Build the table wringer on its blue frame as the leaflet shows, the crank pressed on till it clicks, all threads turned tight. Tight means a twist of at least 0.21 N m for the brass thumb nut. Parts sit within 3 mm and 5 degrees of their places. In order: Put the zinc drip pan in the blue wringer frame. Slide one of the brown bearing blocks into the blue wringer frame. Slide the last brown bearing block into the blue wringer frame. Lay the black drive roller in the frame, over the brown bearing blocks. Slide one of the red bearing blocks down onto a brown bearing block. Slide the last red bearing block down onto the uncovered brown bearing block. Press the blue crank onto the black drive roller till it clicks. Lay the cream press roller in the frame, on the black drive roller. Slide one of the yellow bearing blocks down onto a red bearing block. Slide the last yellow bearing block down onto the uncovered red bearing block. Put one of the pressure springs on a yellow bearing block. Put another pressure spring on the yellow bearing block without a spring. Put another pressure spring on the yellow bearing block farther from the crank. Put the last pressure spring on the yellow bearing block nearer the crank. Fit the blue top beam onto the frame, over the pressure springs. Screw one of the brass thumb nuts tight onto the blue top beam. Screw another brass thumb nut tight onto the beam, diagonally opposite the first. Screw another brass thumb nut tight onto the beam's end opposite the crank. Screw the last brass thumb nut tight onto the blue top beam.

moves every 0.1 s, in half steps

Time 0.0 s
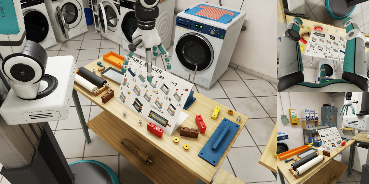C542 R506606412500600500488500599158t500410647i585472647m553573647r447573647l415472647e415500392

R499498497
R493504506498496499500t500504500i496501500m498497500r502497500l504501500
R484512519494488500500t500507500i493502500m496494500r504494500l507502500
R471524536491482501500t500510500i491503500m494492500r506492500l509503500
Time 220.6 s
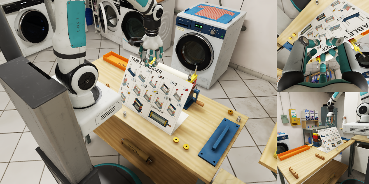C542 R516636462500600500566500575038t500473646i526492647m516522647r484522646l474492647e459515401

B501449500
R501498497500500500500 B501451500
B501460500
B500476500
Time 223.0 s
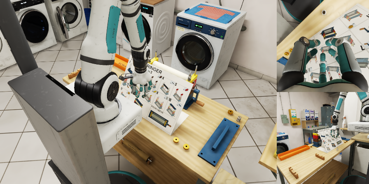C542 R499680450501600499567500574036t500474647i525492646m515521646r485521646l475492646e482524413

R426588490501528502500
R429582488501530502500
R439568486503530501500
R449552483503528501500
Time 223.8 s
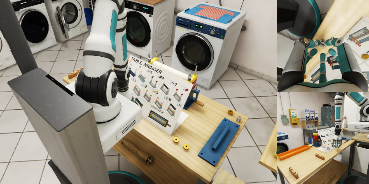C542 R478704446500600500589500545036t500474647i525492646m515521646r485521646l475492646e476540437

hold
hold
R499510498
R498522496
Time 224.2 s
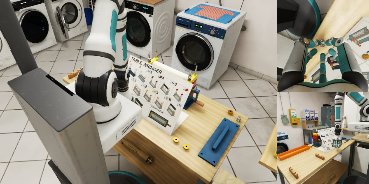C542 R478704446500600500589500545036t500474647i525492646m515521646r485521646l475492646e476541438

R498532496
R499536498503500501500
R501532497
R501522497
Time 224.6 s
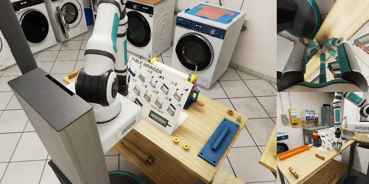C542 R478711446500600500589500545036t500474647i525492646m515521646r485521646l475492646e478548444

R499510498
hold
hold
R501498497
Rt500502500i499501500m499499500r500499500l501501500
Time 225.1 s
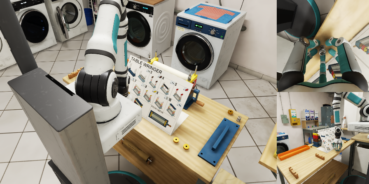C542 R478714446500600500589500545036t500474647i525492646m515521646r485521646l475492646e478549445

Rt500505500i496502500m497496500r502497500l504502500
Rt500505500
Rt500505500i495501500m497496500r503497500l505501500
Rt500505500i495501500m497496500r503497500l505501500
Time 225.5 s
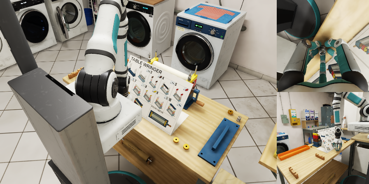C542 R478714446500600500589500545026t500480647i520493647m513517647r487518646l480494647e478549445

Rt500505500i495501500m497496500r503497500l505501500
Rt500505500i495502500m497496500r503496500l505502500
Rt500505500i495502500m497496500r502496500l505502500
Rt500505500i495502500m497496500r502496500l505502500
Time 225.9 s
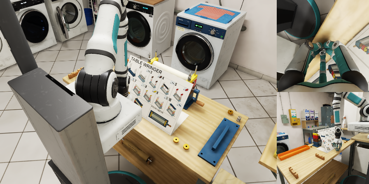C542 R478714446500600500589500545017t500485647i515495647m510513647r490515647l484495647e478549445

Rt500500499i495502500m499499500r499500500l501500500
Rt500500499i494502500l500500499
Rt500505498i496501498m496495497r503495498l506502497
Rt500510496i492503494m493490494r508490494l513504493
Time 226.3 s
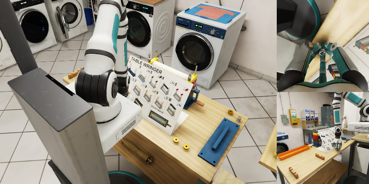C542 R478714446500600500589500545016t500486647i512496648m509513647r489514647l484495647e478549445

Rt500510495i490503492m492489492r509489493l515505492
R501496497i489503493m492489493l513504493
R501480497i490503494
R501464497r507489494
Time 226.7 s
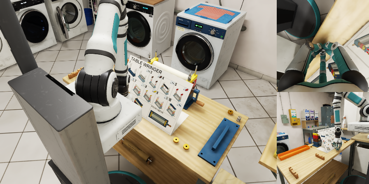C542 R478711446500600500589500545014t500487647i512497646m509512647r490514647l485495647e478548444

R504454498500502500500l513504493
R505450497500504500500
R506462499500504500500
R506476499500504500500
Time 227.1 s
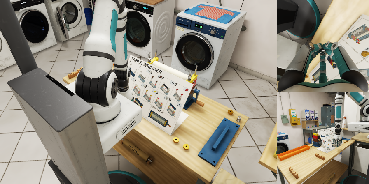C542 R479702446500600500590500543014t500487647i512497646m509512647r490514647l485495647e477539436

R508480498500504500500i491502495m491491493r507489493
R510474497500506500500
R520458499500510500500
R532442502500518500500
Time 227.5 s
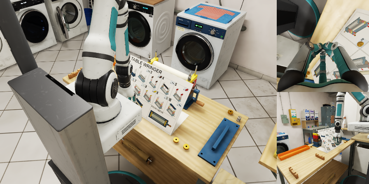C542 R481697446500600500592500539014t500487647i512496646m509512647r490514647l485495647e478533429

R544424512500526500500
R553410521500532500500t500510495m491490493r508489492l514505492
R556402537500534500500t500511494i490503494m490489492r509487491l515506491
R554398549500534500500t500512494i488503493m489488491r510486490l517506490
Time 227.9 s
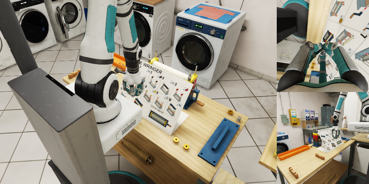C542 R492678451500600501599500517014t500487647i512497646m509512647r490514647l485495647e478523411

R548398561498532501500m489487491l518506490
R546400564498528501500r510485490
R544402570500526500500t500512493
R541404573500526500500m488488490
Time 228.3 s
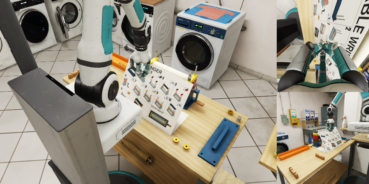C542 R503654468500600500600501492013t500487647i511497646m509511647r490514647l486495647e476519401

R541408578499524498500
R542414584499520498500
R544426592500512500500
R545440598
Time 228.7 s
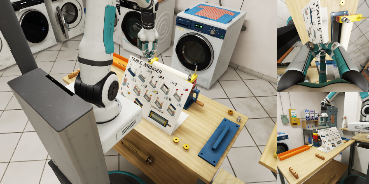C542 R512636487500600500598500480013t500488647i511497646m509511647r490514647l486495647e478520405

R546464606502490499500
R545488612502476499500
R541516609500462500500i489503494l518507489
R537534605502456499500
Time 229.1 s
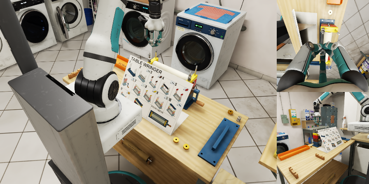C542 R521635509500600499600500496013t500488647i511497646m509511647r490514647l486495647e485531423

R530542588502460499500
R523538569502468499500
R516534541503478501500
R507528519503488501500
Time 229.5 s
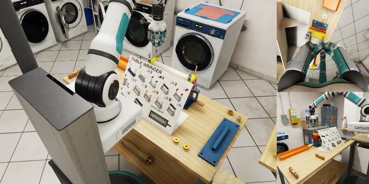C542 R526644525499600499598501522013t500488647i511497646m509511647r490514647l486495647e490544437

R502514504
hold
R500498496502500499500
Rt501513493i490502495m487489491
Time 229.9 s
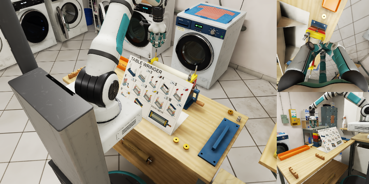C542 R526646526500600500597500523013t500488647i511497646m509511647r490514647l486495647e491545438

hold
hold
R500502496
R499506494
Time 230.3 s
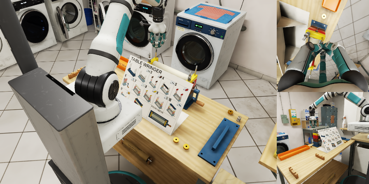C542 R526647526500600500597500522013t500488647i512497647m509512647r490514647l486495647e491545438

R499506494
R500504496
R501508497
R501512497
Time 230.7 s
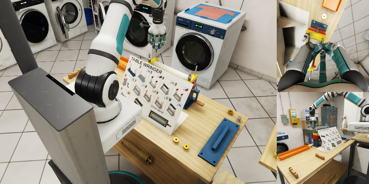C542 R526648525500600500597500522013t500488647i512497647m509512647r490514647l486495647e491545438

R501512497t501513492i489502494r511485489l518507488
R500512496
hold
hold
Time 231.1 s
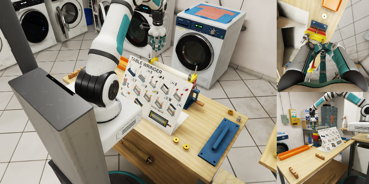C542 R526651525500600500597500522013t500488647i512497647m509512647r490514647l486496647e491546439

R499498498
hold
R500502496
R500516496t501513493m487488490
R501536497t501513493
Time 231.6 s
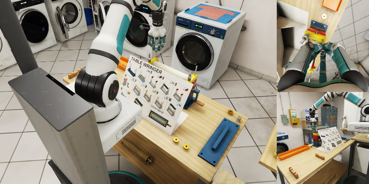C542 R526652525500600500597500522013t500488647i512497647m509512647r490514647l486496647e491547439

R501550497t501513493
R501552497t501513492
R500540496t501513492
R500526496t501513492
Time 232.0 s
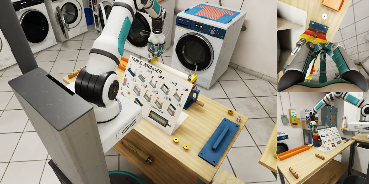C542 R526663525500600500597500522013t500488647i512497647m509512647r490514647l486496647e492551442

Rt502513492
R501500497t502513492
Rt502513492r510484489
Rt502513492
Rt501510494i492501495m490491493r508488492l514505492
Rt500503499i497501499m496497498r503496498l505502498
Rt500499500i501500500m500501500r500501500l499500500
hold
Ri501500500m500501500r500501500
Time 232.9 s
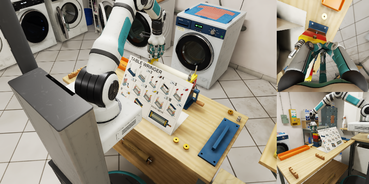C542 R526665525500600500597500522016t500486647i513497647m510513648r489515647l484495648e493552443

Rt500499500m501501500r500501500l500500499
Rt500497499i503499499m502502499r498502499l498499499
Rt500492499i507497499m504505499r496505499l494498499
Rt500489500i510496500m505507500r494507500l490497500
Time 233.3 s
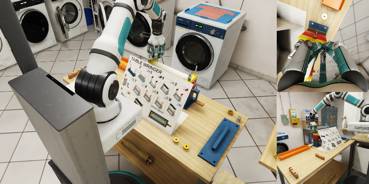C542 R526665525500600500597500522022t500483646i515496646m511515647r488517646l482494646e493552443

Ri510496500m504506500l492498500
Ri506498501
Rr499500500l499500500
Rr501499500
Rr501498500
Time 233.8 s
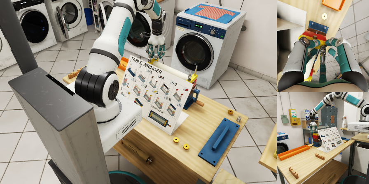C542 R526665525500600500597500522037t500474647i524492647m515521647r484522647l475492646e493552443

hold
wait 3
R499494498
R498478496
R500460496
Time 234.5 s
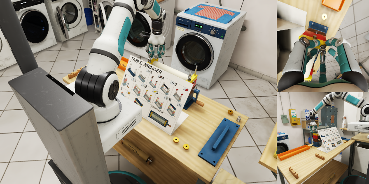C542 R526663525500600500597500522036t500474647i525492647m515521647r484521647l475492646e492551442

R500436496
R503422496
R508422494
R521436487497500499500
